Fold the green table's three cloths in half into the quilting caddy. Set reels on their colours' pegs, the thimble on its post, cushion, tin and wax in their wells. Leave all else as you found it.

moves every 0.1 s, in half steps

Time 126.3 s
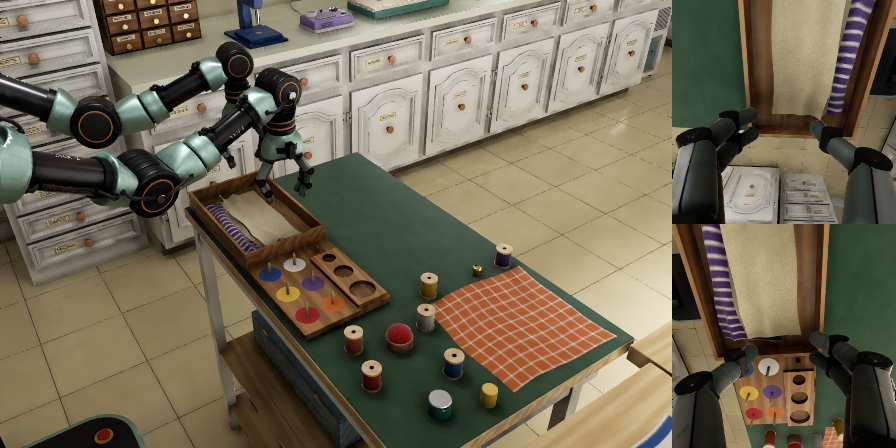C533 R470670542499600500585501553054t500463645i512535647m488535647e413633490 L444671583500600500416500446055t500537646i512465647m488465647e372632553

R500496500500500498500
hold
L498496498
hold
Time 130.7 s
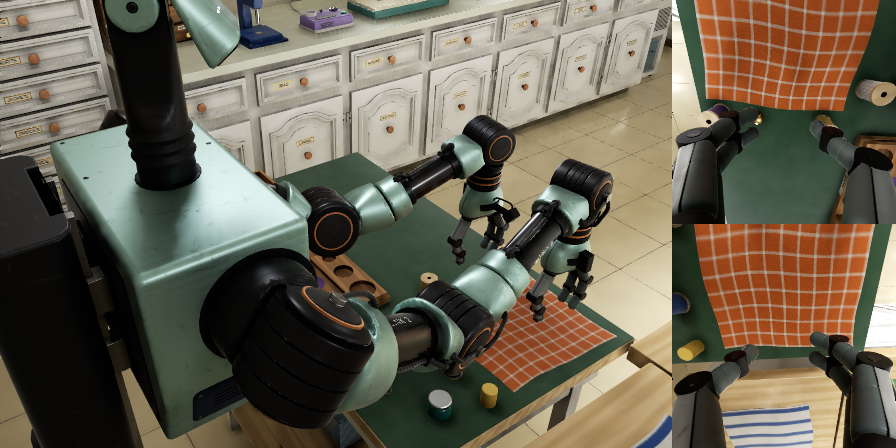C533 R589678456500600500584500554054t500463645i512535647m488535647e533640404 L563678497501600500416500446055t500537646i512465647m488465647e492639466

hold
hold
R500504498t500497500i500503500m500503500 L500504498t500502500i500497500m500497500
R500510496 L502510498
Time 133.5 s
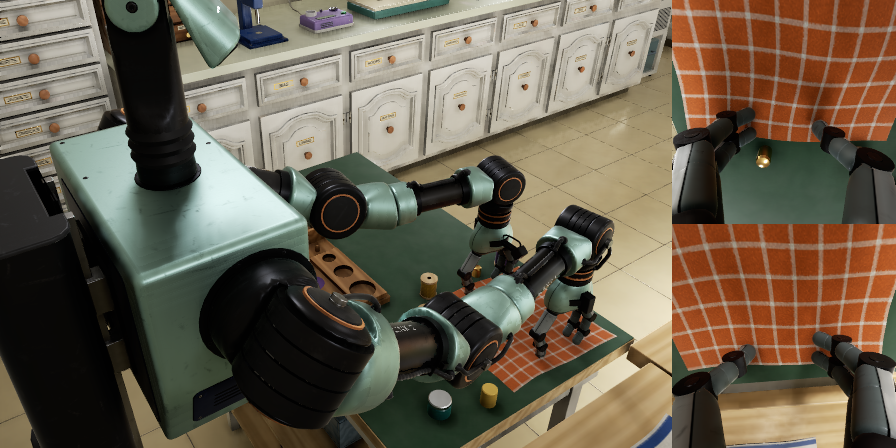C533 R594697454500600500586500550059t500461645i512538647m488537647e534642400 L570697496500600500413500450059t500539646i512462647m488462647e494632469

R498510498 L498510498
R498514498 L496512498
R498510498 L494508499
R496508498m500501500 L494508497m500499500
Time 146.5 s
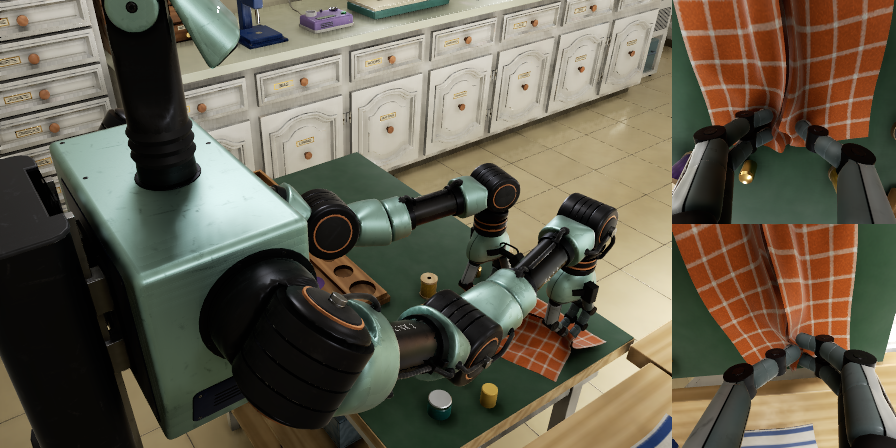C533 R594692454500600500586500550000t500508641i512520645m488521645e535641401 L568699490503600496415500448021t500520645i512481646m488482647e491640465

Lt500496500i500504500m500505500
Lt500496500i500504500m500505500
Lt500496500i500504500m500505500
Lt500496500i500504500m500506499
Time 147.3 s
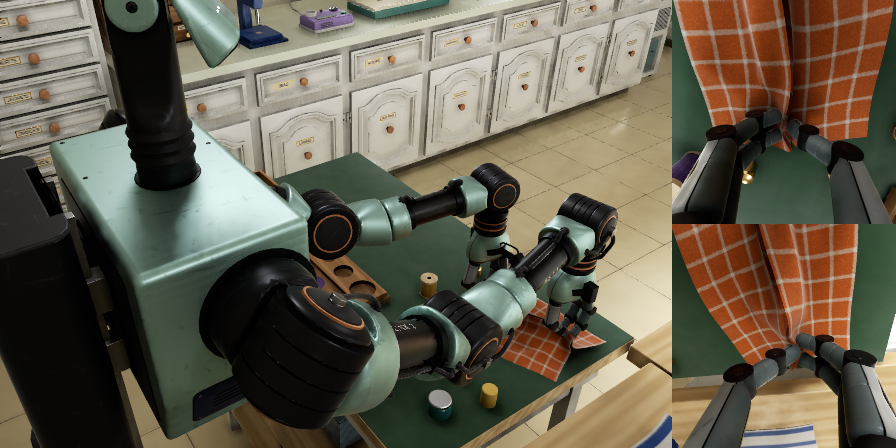C533 R594692454500600500586500550000t500508641i512520645m488521645e535641401 L568699490502600496415500448004t500511645i512489646m488491647e492639465

Lt500495500i500504500m500506500
Lt500495500i500505500m500506499
Lt500495500i500505500m500507499
Lt500494500i500505500m500503499
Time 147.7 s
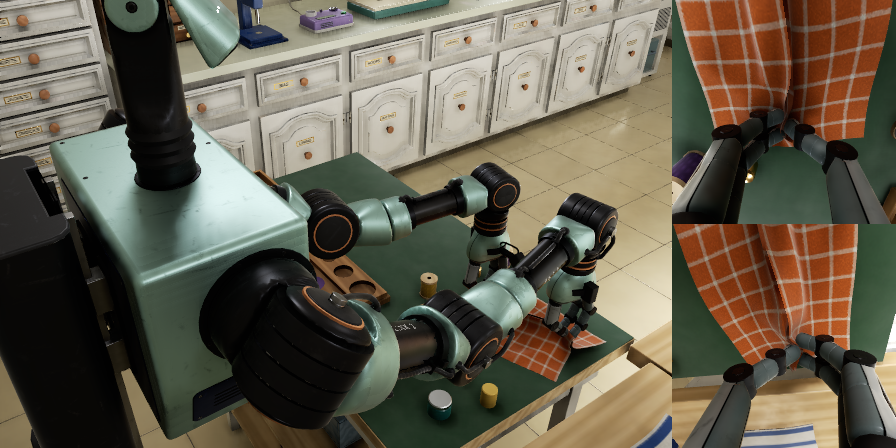C533 R594692454500600500586500550000t500508641i512520645m488521645e535641401 L568699490503600496415500448000t500508646i512493647m488494648e492639465

Lt500498499i500507499
Lt500492496i500506497m500508497
Lt500483491i500514493m500516493
Lt500474485i500519489m500522489
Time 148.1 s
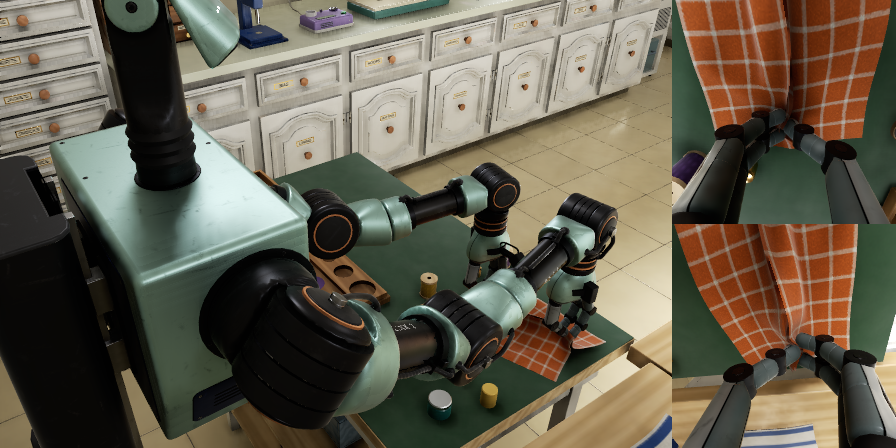C533 R594692454500600500586500550000t500508641i512520645m488521645e535641401 L568699490503600496415500448000t500507646i512495647m488495647e492639465

L496500498t500473484i500521489m500523488
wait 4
R496494498 L496494500
R496490498 L496488500500498500500
R494486499502500502500 L496484500
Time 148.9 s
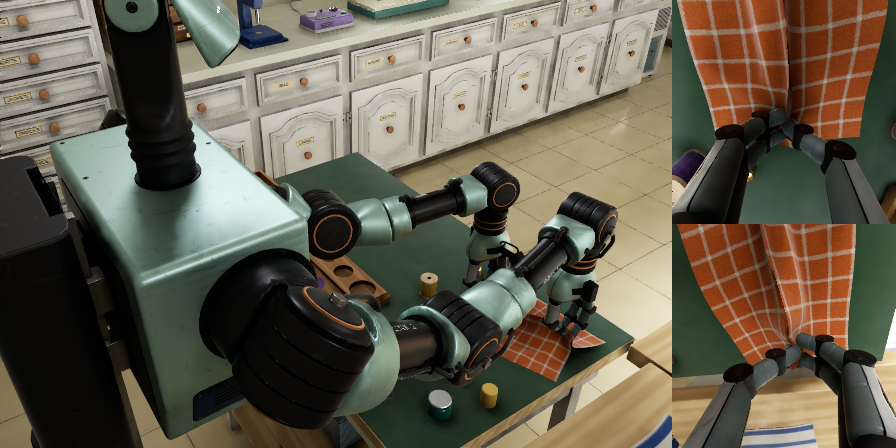C533 R594691454500600500586500550000t500508641i512520645m488521645e534642401 L568698490502600496415500447000t500507646i512495647m488496647e491640465

R494484499 L498480500
R496484498 L498478502
R496484498 L498476502498500500500
R496482498500498500500 L496476502
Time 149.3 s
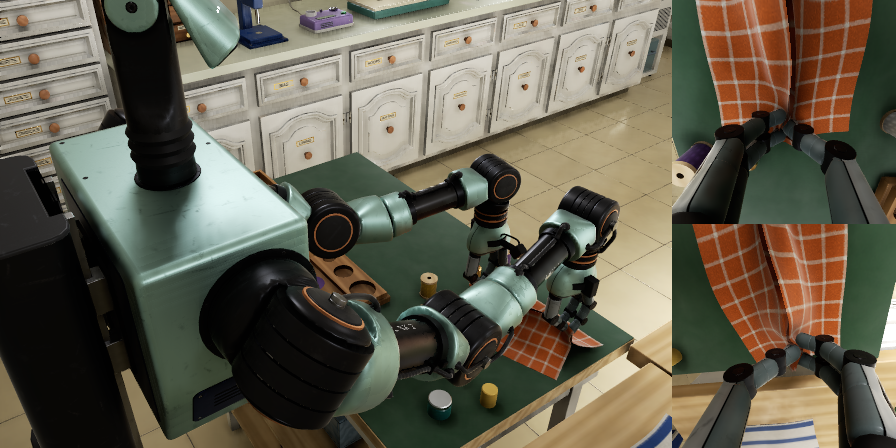C533 R593688454499600501586500550000t500508641i512520645m488521645e534642401 L568694491502600495415500447000t500507646i512495647m488496647e492639466

R494482499502498502500 L496476502
R494480499 L496474502
R496480496 L498474502500500498500
R496478498502498500500 L498474502
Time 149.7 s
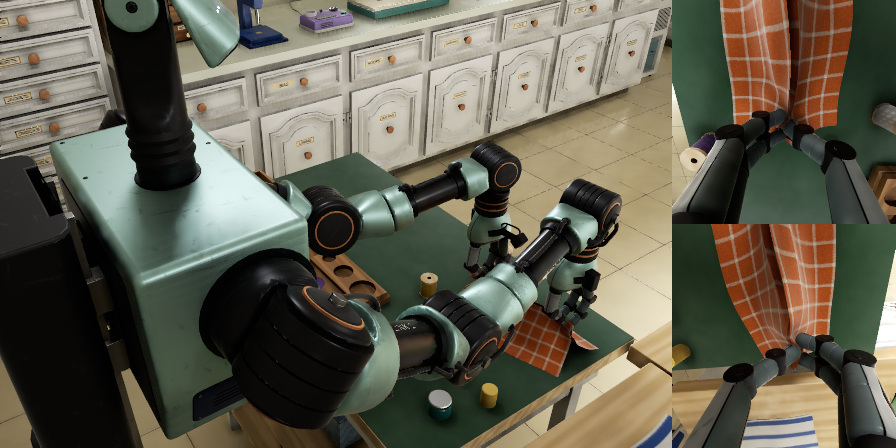C533 R592684454499600502586500551000t500508641i512520645m488521645e534641401 L568689492503600495415500447000t500507646i512495647m488496647e492638466

R496478498 L496474502
R494480499 L496472502
R496478498502500502500 L496472504500498500500
R496478496 L496472504
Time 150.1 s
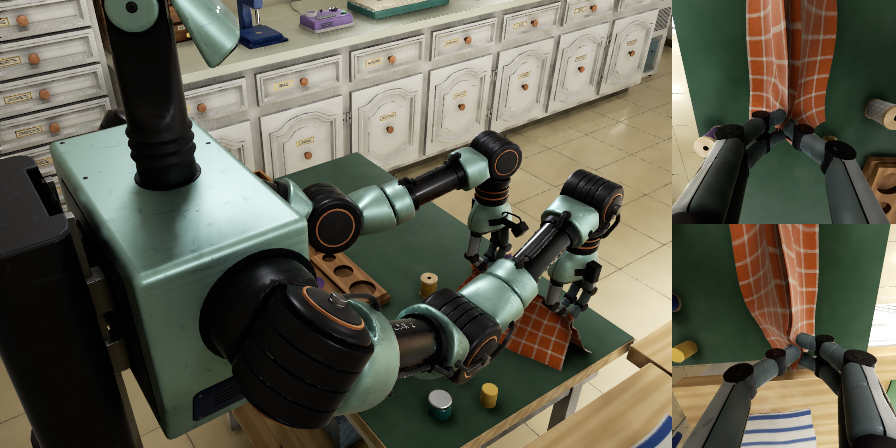C533 R592680454498600503585500552000t500508641i512520645m488521645e534641401 L568683493503600495416500446000t500507646i512495647m488496647e493637467

R498480496502498502500 L496472504
R496480498 L498474502498500500500
R496480498 L496474502
R496480498 L495476505
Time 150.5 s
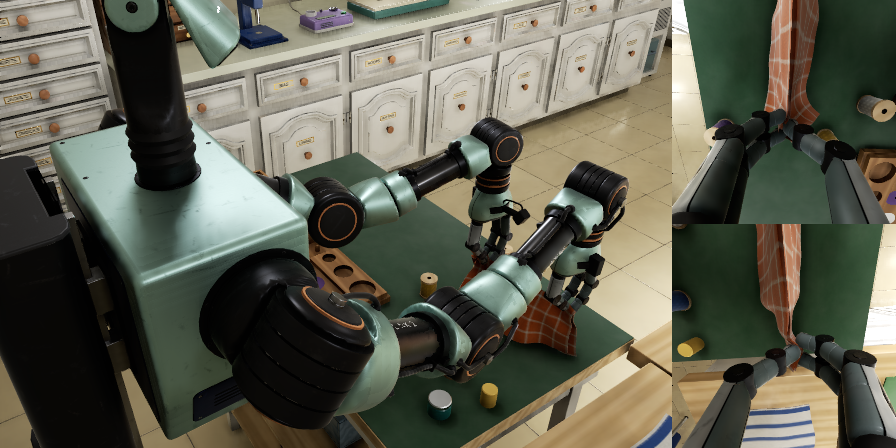C533 R591676454497600504585500553000t500508641i512520645m488521645e535640401 L568678494503600494416499446000t500507646i512495647m488496647e493635468

R498480498502500502500 L496476504
R498480496502498502500 L496476504
R498482496 L496478504
R498484496 L496482504
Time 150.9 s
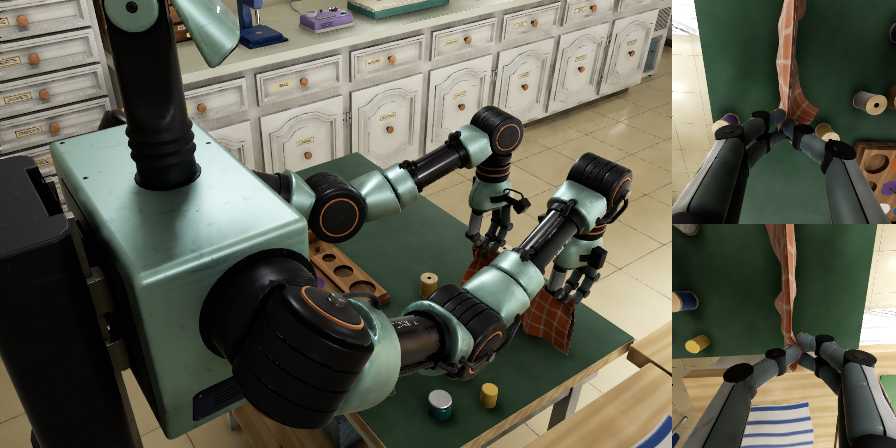C533 R591672454496600505584500553000t500508641i512520645m488521645e536639402 L568673495503600494416499446000t500507646i512495647m488496647e494634469

R498486496500500500500 L495482505
R498488496 L495484505500498498500
R500490496 L496484504
R500492496500500500500 L496490502500500500500
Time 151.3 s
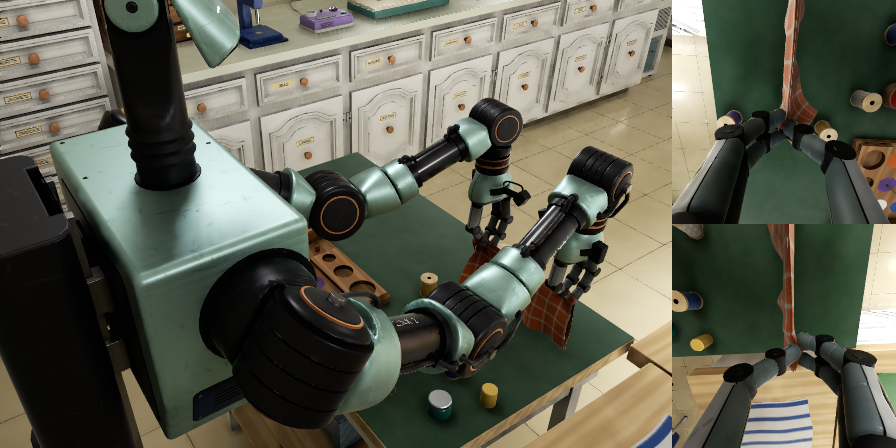C533 R591670454496600506584500554000t500508641i512520645m488521645e536639402 L568670495504600494416500446000t500507646i512495647m488496647e494633469

hold
hold
hold
hold
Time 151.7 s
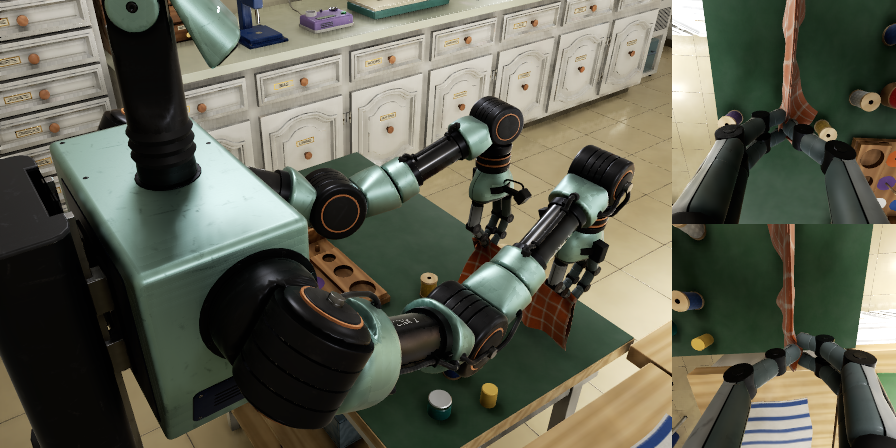C533 R591669454496600506584501554000t500508641i512520645m488521645e536639402 L568670495504600494416500446000t500507646i512495647m488496647e494632469

R500494496 L494496501
R500482496e504480498 L496482500e500478504
R500466496e504462498 L496466500e500460504
R500458496e504454498 L496456500e500452504
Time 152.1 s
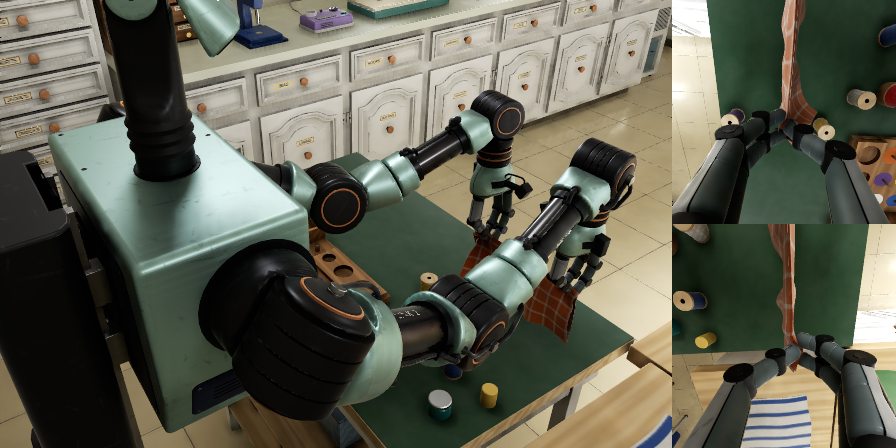C533 R591665454496600506584500554000t500508641i512520645m488521645e536635402 L568666495504600494416500446000t500507646i512495647m488496647e494629469

R500460496e504458498 L494460501e500456504
R500470496e504468498 L494472501e500466504
L496488502
hold
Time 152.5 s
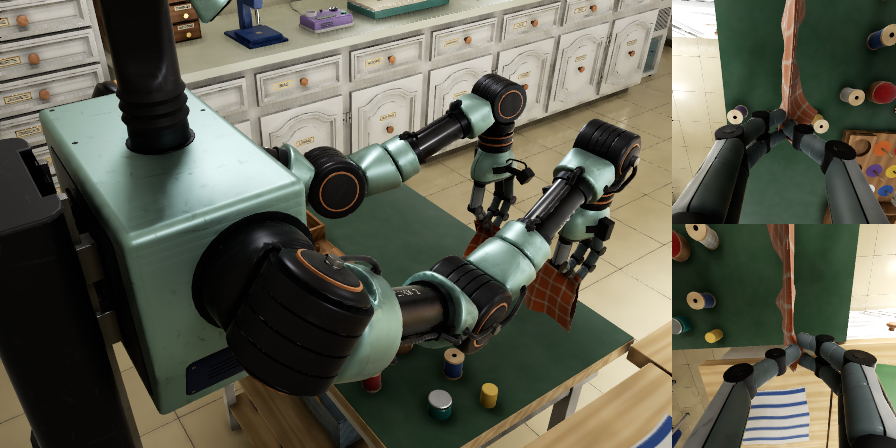C533 R591659454496600506584500554000t500508641i512520645m488521645e536628402 L568660495504600494416500446000t500507646i512495647m488496647e494622469

hold
hold
hold
hold
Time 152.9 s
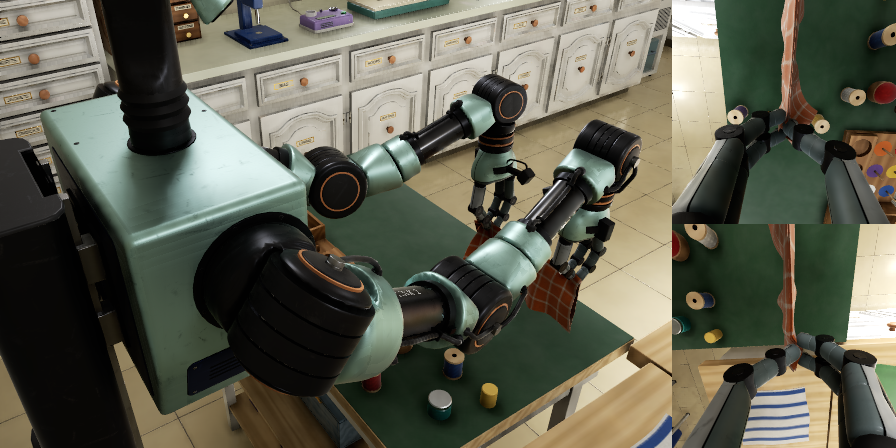C533 R591659454496600506584501554000t500508641i512520645m488521645e536629402 L568660495504600494416500446000t500507646i512495647m488496647e494622469

hold
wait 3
R498498498 L496498498
R496498500 L498498496
R496498500 L500498496
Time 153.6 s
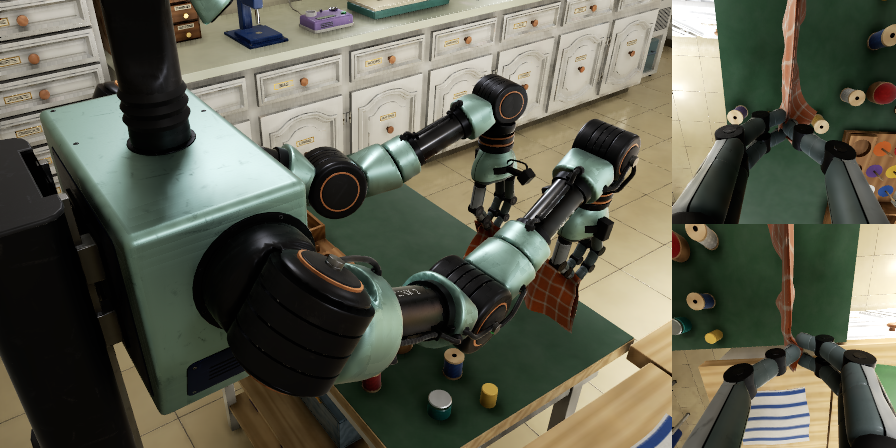C533 R590659455496600506584501554000t500508641i512520645m488521645e536628402 L568660495504600494416500446000t500507646i512495647m488496647e494622469

hold
hold
hold
hold
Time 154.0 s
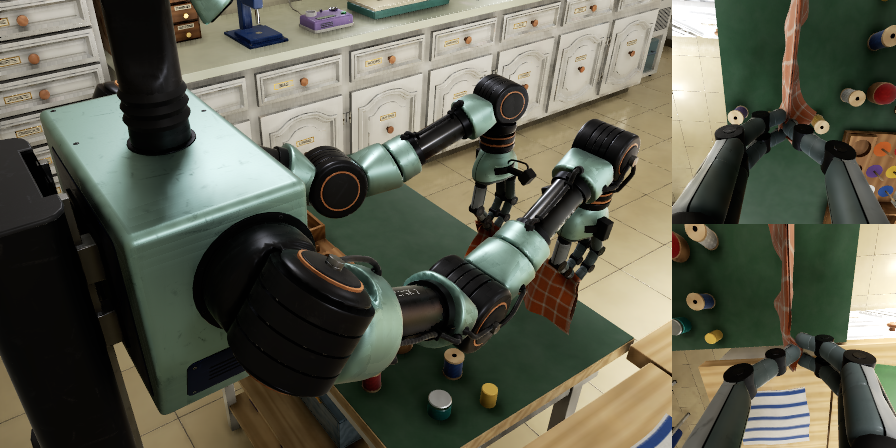C533 R590659455496600505584500554000t500508641i512520645m488521645e536628402 L568660495504600494416500446000t500507646i512495647m488496647e495622469

L496498498
B499505500
B498513500
B496522500
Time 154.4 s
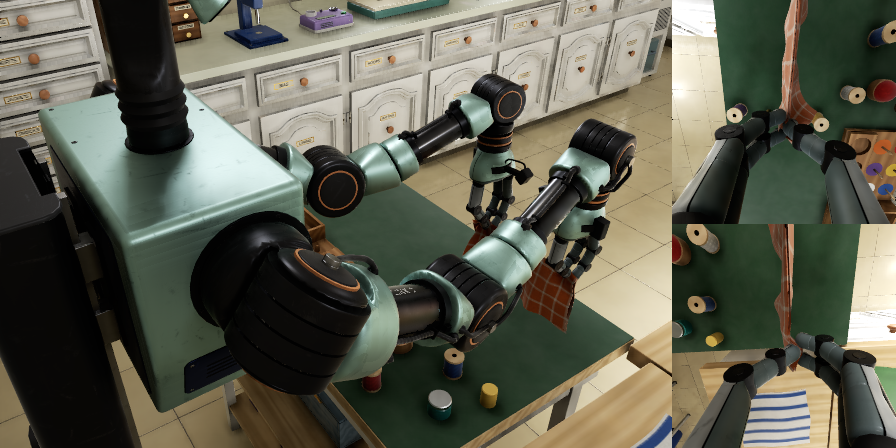C533 R589660456496600506584501554000t500508641i512520645m488521645e534628404 L567660497503600494416500446000t500507646i512495647m488496647e493622471

B495529500
B493536500
B492542500
B492547499
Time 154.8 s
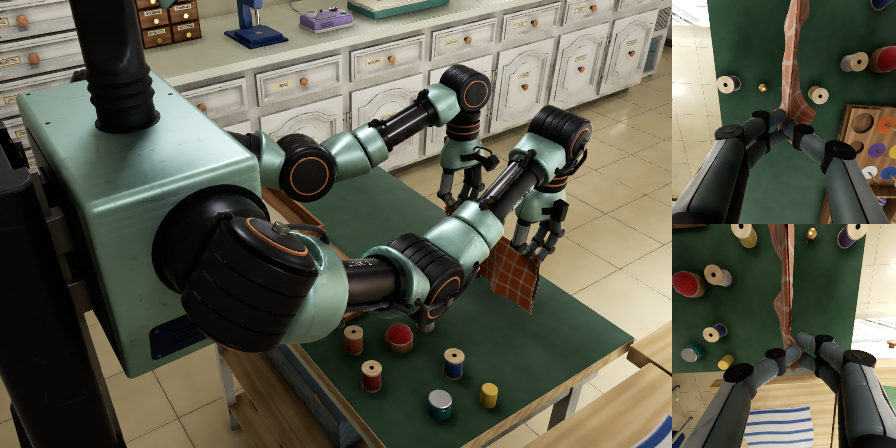C533 R576659469496600506584500554000t500508641i512520645m488521645e523628415 L554660510504600494416500446000t500507646i512495647m488496647e482622482

B491553499
B490557500
B489562500
B488565500
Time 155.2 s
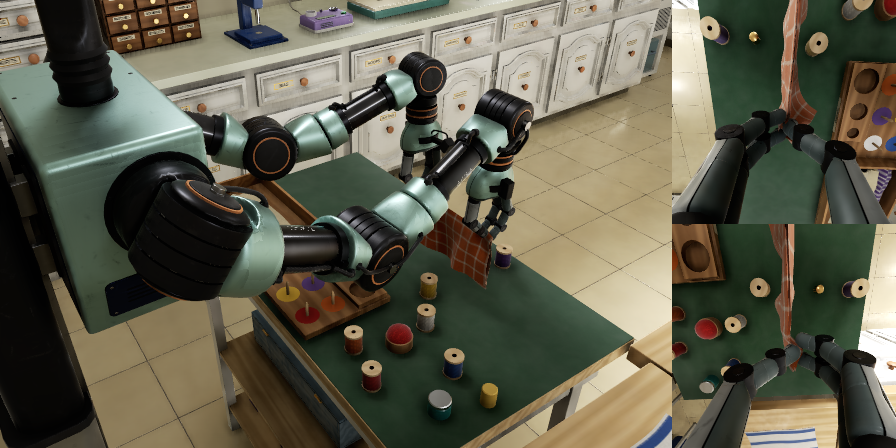C533 R559660488496600506584501553000t500508641i512520645m488521645e506628433 L537660528503600494416500446000t500507646i512495647m488496647e465622500

B487567500
B487569500
B488569499
B488568500
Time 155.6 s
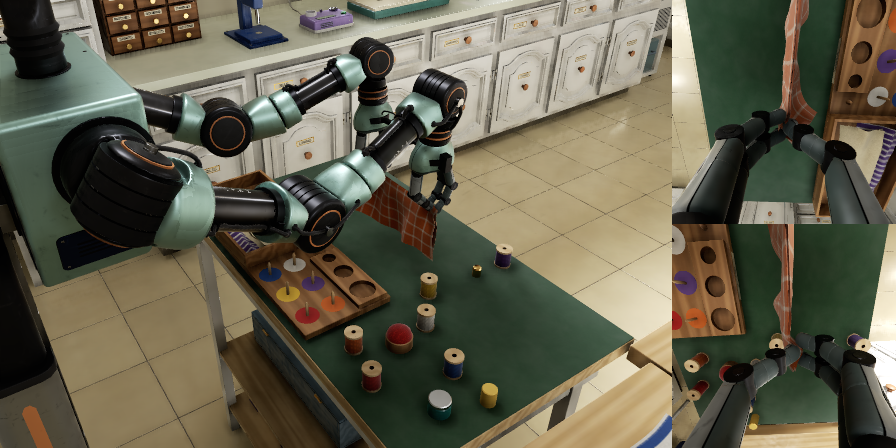C533 R537659510496600505584500553000t500508641i512520645m488521645e485628455 L515660551504600494416500446000t500507646i512495647m488496647e444622522

B487570500
B488567500
B489564500
B489562500
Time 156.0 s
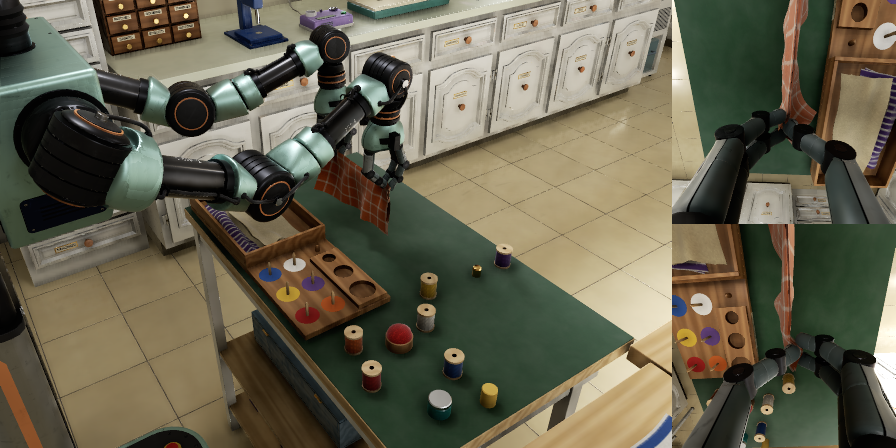C533 R516659532496600505585500553000t500508641i512520645m488521645e464628478 L494660573504600494416500446000t500507646i512495647m488496647e423622545

B490557499
B490553499
L500498496 B491547500
R500498496 B492541500
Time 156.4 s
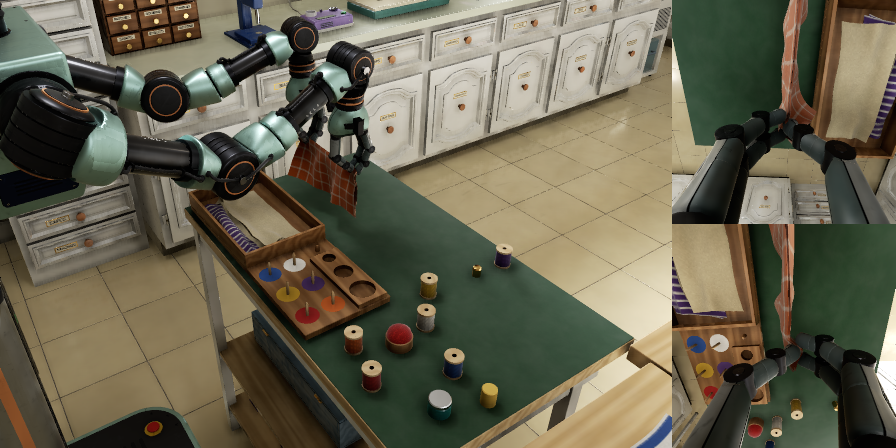C533 R501659549496600505585500553000t500508641i512520645m488521645e448628494 L479660589504600494416500446000t500507646i512495647m488496647e407622562

B494536500
B495529500
B496522500
B497515500
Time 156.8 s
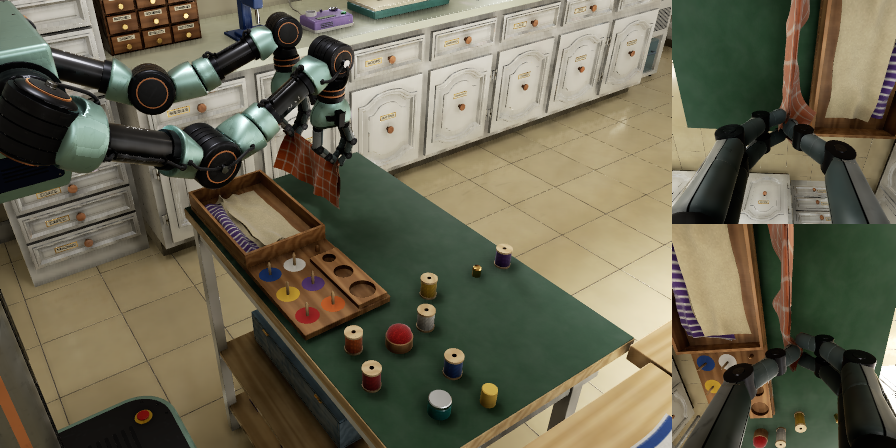C533 R493659558496600505585501553000t500508641i512520645m488521645e439628504 L471660598504600494416500446000t500507646i512495647m488496647e398622572

B499506500
hold
hold
hold
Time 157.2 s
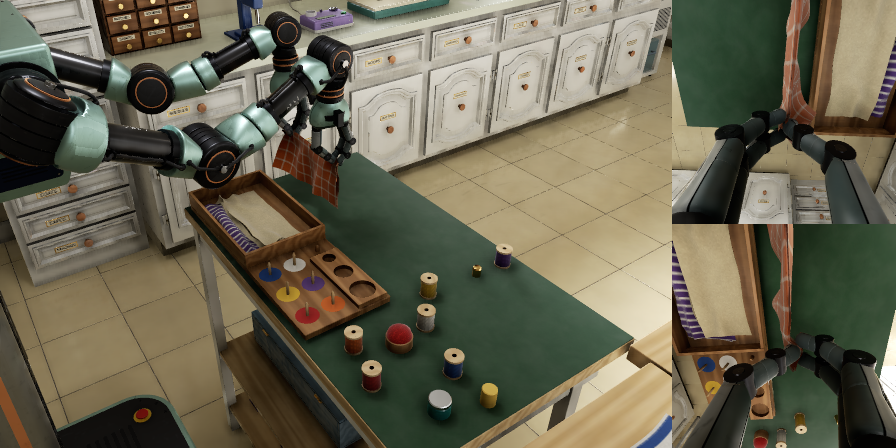C533 R493660557496600506585501553000t500508641i512520645m488521645e438628506 L471660598504600494416500446000t500507646i512495647m488496647e397622573

hold
hold
hold
hold
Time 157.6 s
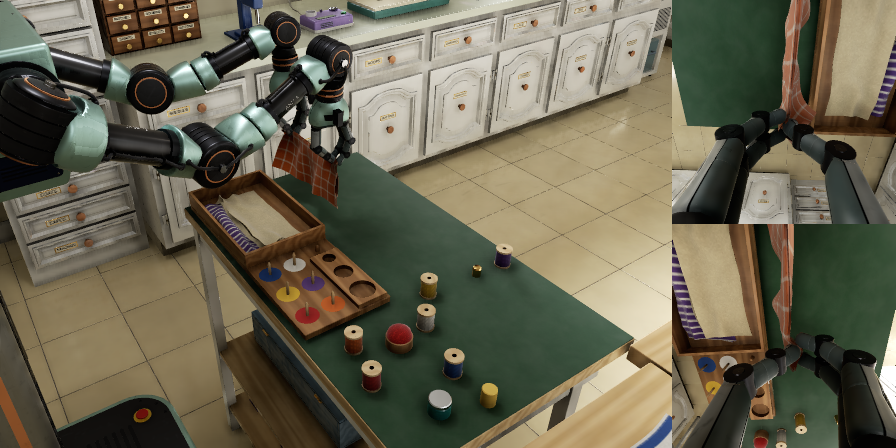C533 R492659558496600505585500553000t500508641i512520645m488521645e438628506 L470660598504600494416500446000t500507646i512495647m488496647e397622573

hold
hold
hold
hold
hold
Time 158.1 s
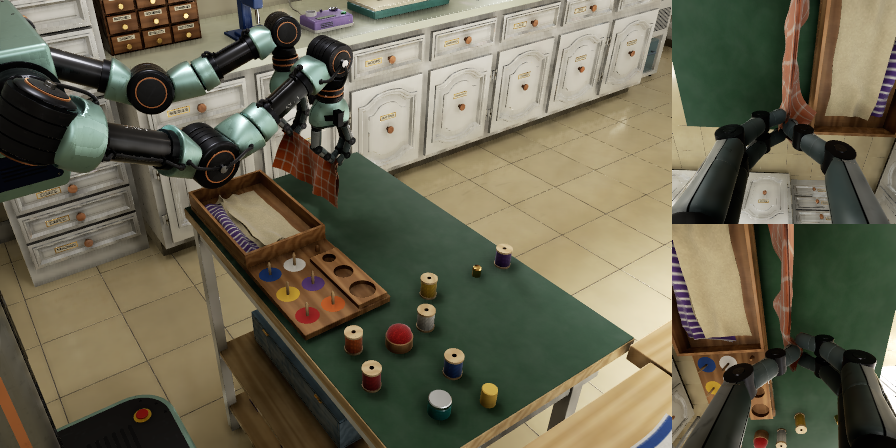C533 R492659558496600506585500553000t500508641i512520645m488521645e438628506 L470660598504600494416500446000t500507646i512495647m488496647e397622573

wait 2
R498504498 L496504498
R496512500502500500500 L496510500498500498500
R496518500502500502500 L496516502
R496518500502500502500 L494520503498500498500
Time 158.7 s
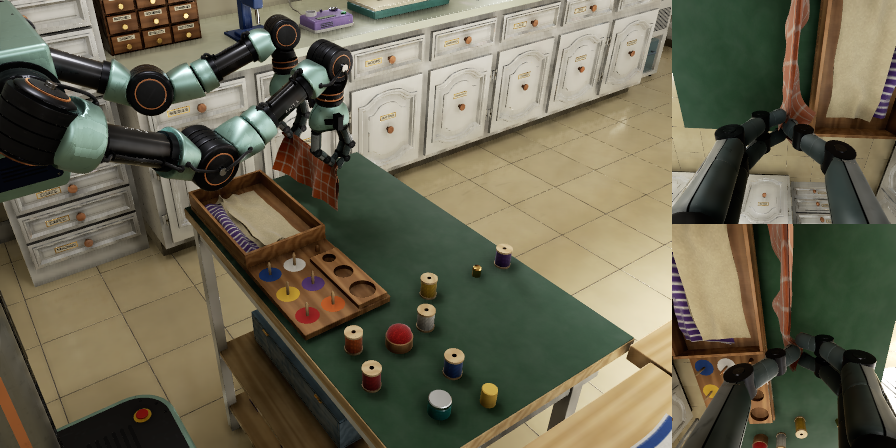C533 R492662558495600506585500553000t500508641i512520645m488521645e437629505 L470662598504600493416500446000t500507646i512495647m488496647e396623573

R494522501504500502500 L494522501498500498500
R494524503504500502500 L494524501498500496500
R496524502504500502500 L494524503496500496500
R494526503504500502500 L494524503
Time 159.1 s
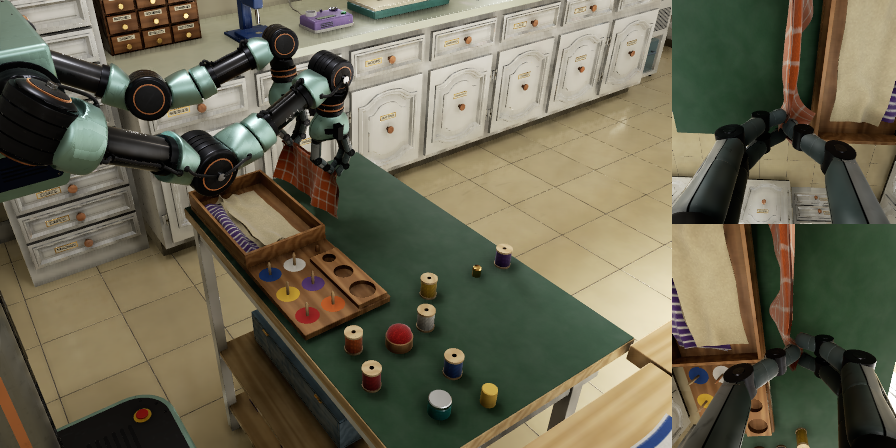C533 R492667559494599509585500553000t500508641i512520645m488521645e437632504 L470668599506599490416500446000t500507646i512495647m488496647e394626574

R494526503504500502500 L494526503498500498500
R496524500504500502500 L494524501498500496500
R496522500 L494522501496500496500
R494520501502500502500 L494520503
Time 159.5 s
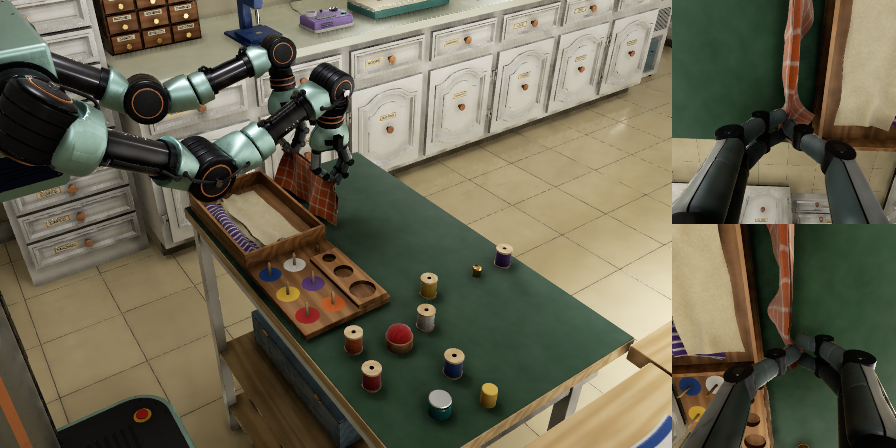C533 R491673559493599511585500553000t500508641i512520645m488521645e436634503 L469673599508599488416500446000t500507646i512495647m488496647e392629574

R494516503502498502500 L494518503498500498500
R496512500502498502500 L496512500
R498506500502500500500 L498506498
L498500498
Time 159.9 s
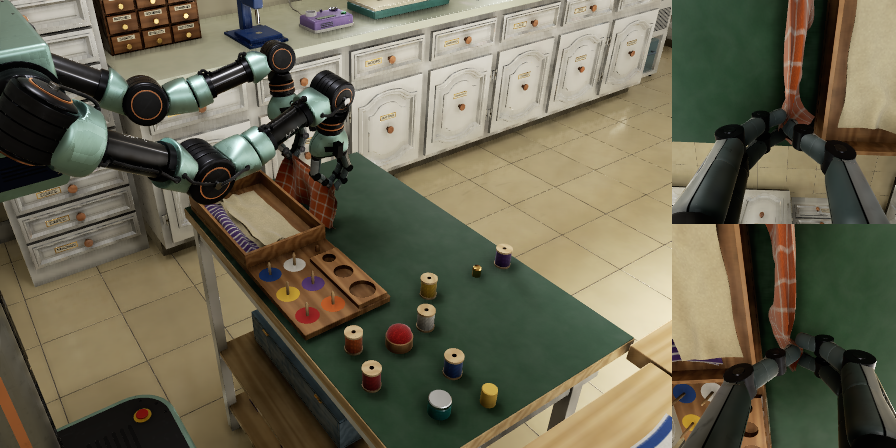C533 R491677560492599513584500554000t500508641i512520645m488521645e435635502 L469677600508599487416500446000t500507646i512495647m488496647e392630575

hold
hold
R498498498
hold
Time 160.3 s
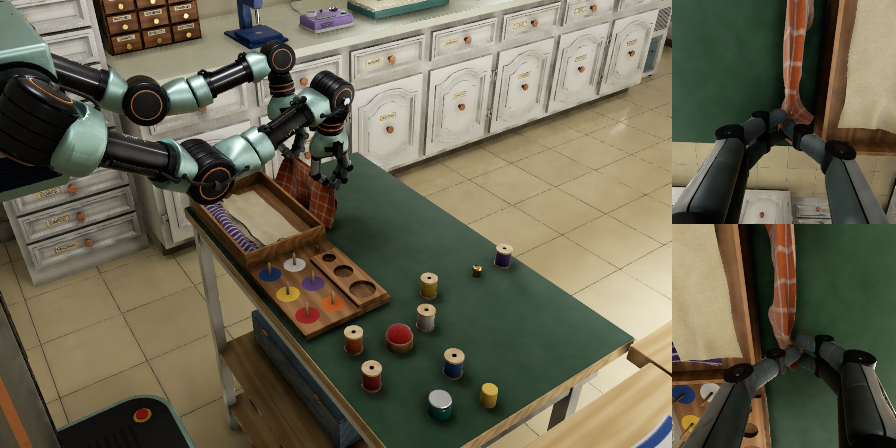C533 R491677560492599513584500554000t500508641i512520645m488521645e435635502 L469677600508599487416500446000t500507646i512495647m488496647e392630575

hold
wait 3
B499500500
hold
hold
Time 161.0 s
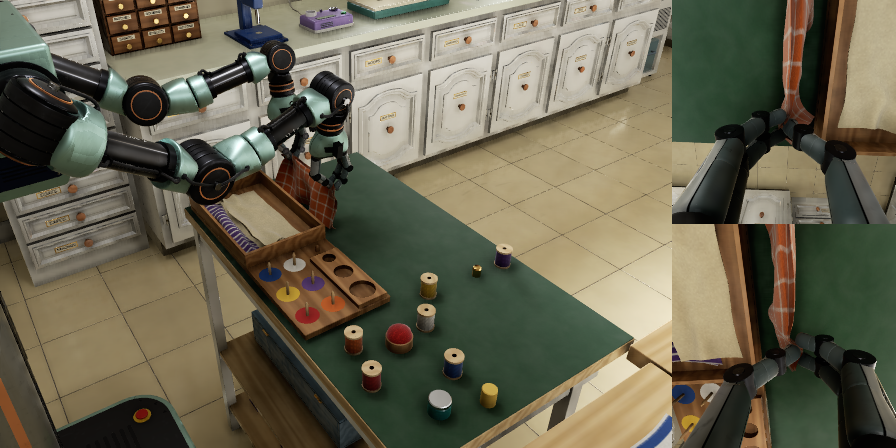C533 R491677560492599513584500554000t500508641i512520645m488521645e435635502 L469677600508599487416500446000t500507646i512495647m488496647e391630575

B499500500
B498500500
B496500500
B495500500
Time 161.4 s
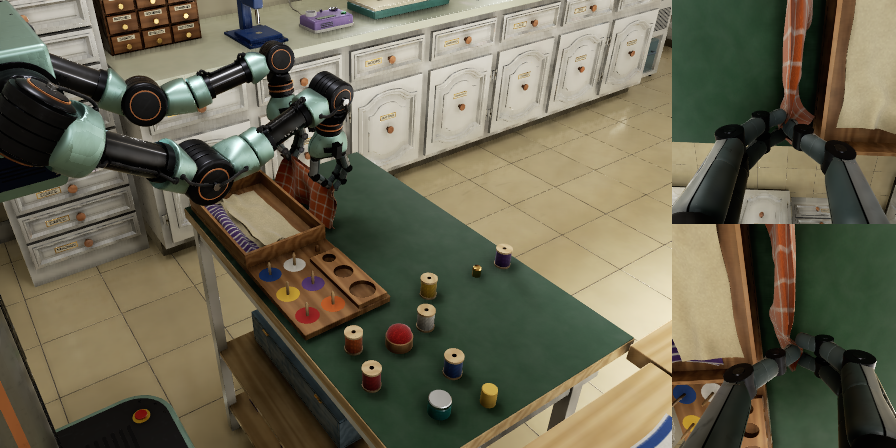C533 R490677560492599513584500554000t500508641i512520645m488521645e434635501 L468677600508599487416500446000t500507646i512495647m488496647e391630574

B495500500
B494500500
B493500500
B492500500
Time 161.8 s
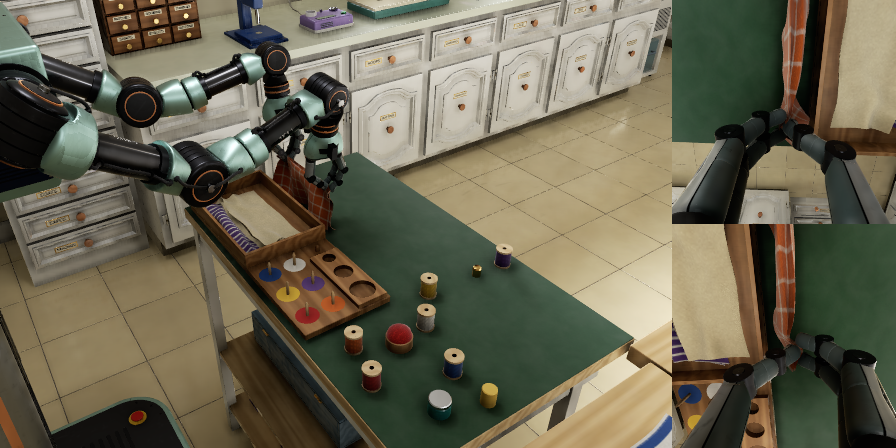C533 R488677558492599513584500554000t500508641i512520645m488521645e432635500 L466677598508599487416500446000t500507646i512495647m488496647e388630573

B492500500
B491500500
B490500500
B490500500
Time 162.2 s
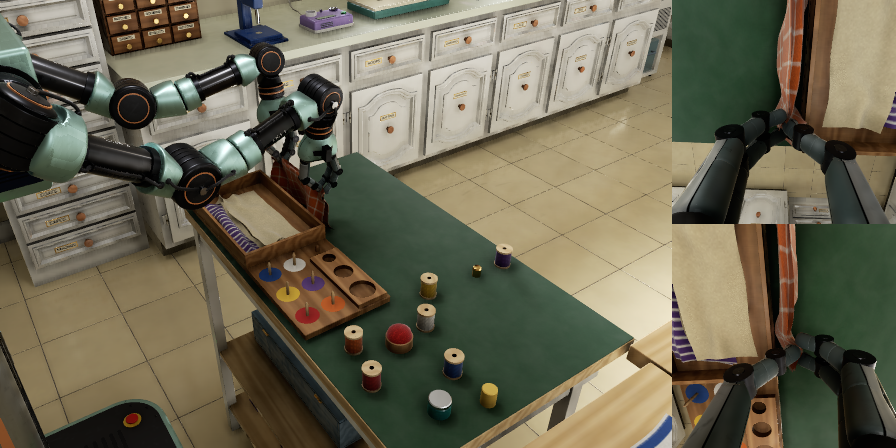C533 R484677556492599513584500554000t500508641i512520645m488521645e429635498 L462677596508599487416500446000t500507646i512495647m488496647e385630571

B490500500
B490500500
B489500500
B489500500
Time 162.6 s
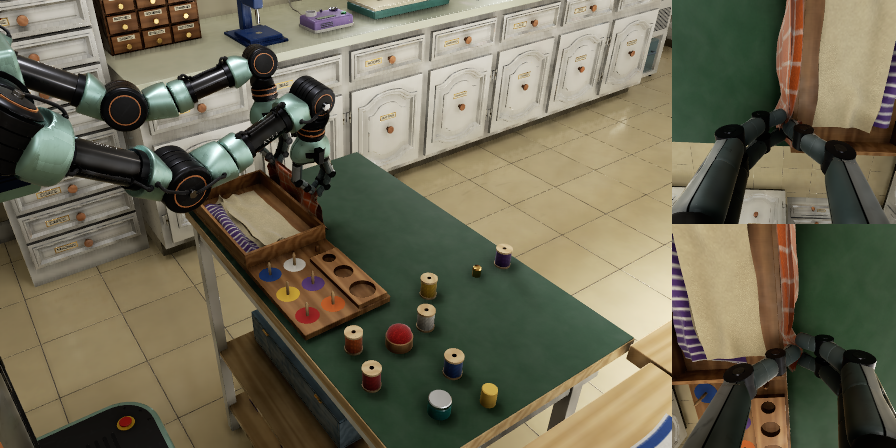C533 R481677553492599513584500554000t500508641i512520645m488521645e425635495 L459677593508599487416500446000t500507646i512495647m488496647e381630568

B490500500
B490500500
B490500500
B490500500
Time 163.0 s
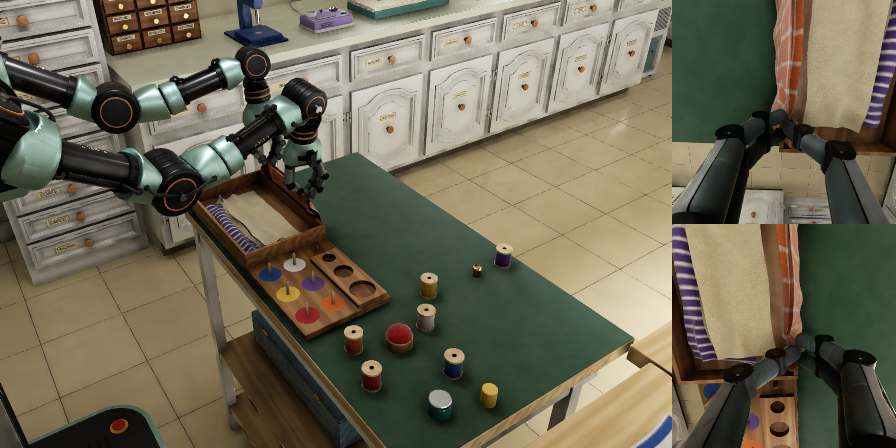C533 R477677551492599513584500554000t500508641i512520645m488521645e421635493 L455677591508599487416500446000t500507646i512495647m488496647e377630566

B491500500
B491500500
B492500500
R498498498 B493500500
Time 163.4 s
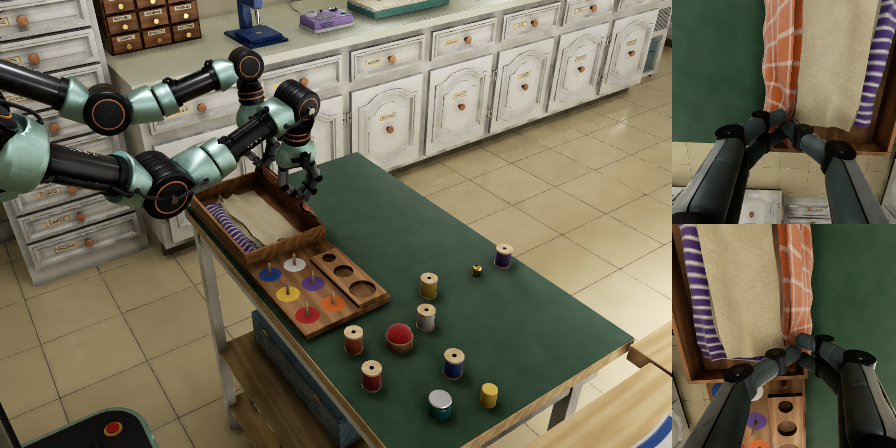C533 R473677549492599513584500554000t500508641i512520645m488521645e418635491 L451677589508599487416500446000t500507646i512495647m488496647e374630564

B494500500
B494500500
B495500500
B496500500
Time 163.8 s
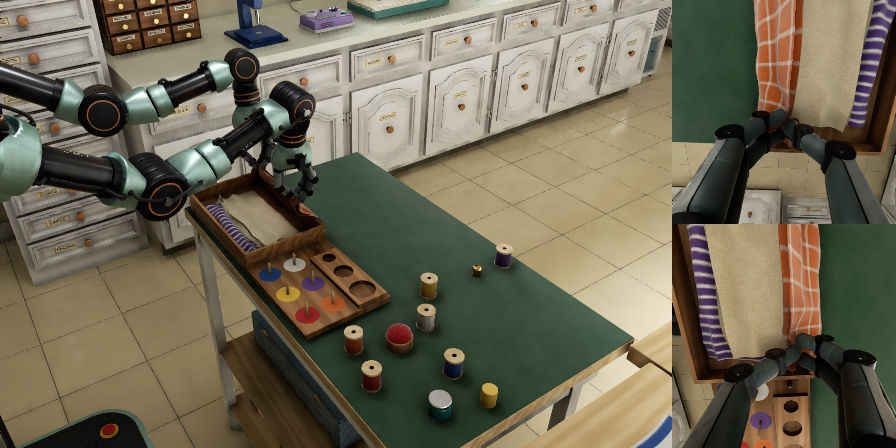C533 R471677547492599513584500554000t500508641i512520645m488521645e416635489 L449677587508599487416500446000t500507646i512495647m488496647e372630562

hold
B498500500
hold
hold
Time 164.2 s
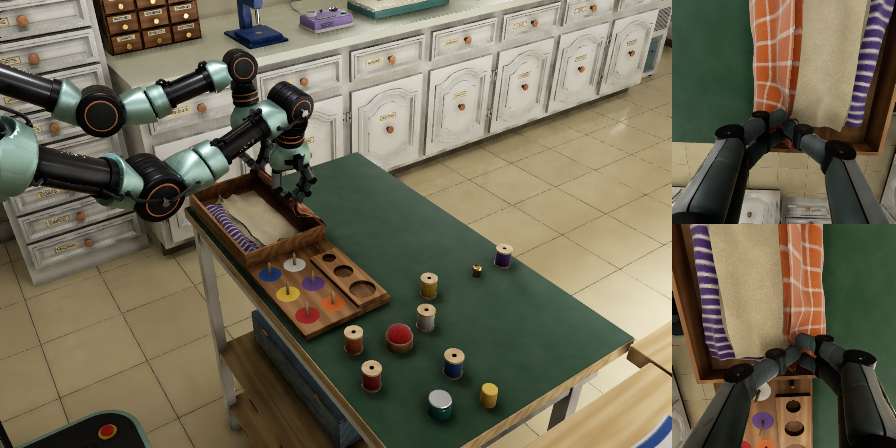C533 R471677547492599513584500554000t500508641i512520645m488521645e415635489 L449677587508599487416500446000t500507646i512495647m488496647e371630562

hold
B499500500
B497500500
B496500500
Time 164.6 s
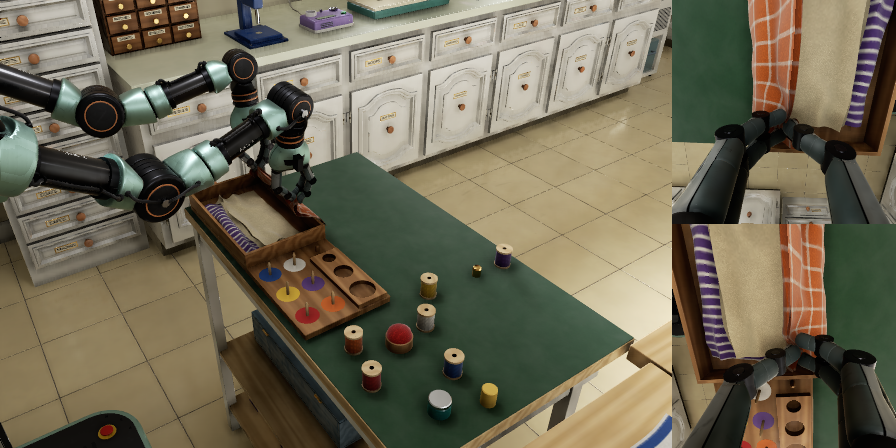C533 R470677547492599513584500554000t500508641i512520645m488521645e415635488 L448677587508599487416500446000t500507646i512495647m488496647e371630561

B496500500
B496500500
B496500500
B495500500
